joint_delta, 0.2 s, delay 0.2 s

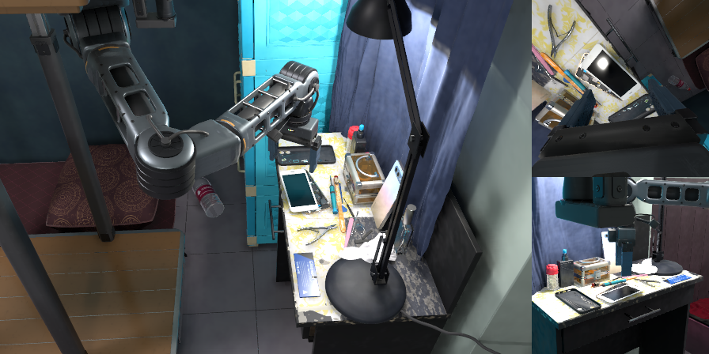R joints 71 79 -94 121 78 -92 -11, 736 -112 102, 0 0 -100, -88 48 0, 94. Torso joints 242. Camera 603 -993 864, 5 73 -68, 100 -7 1

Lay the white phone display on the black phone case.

R496503471483486531361500
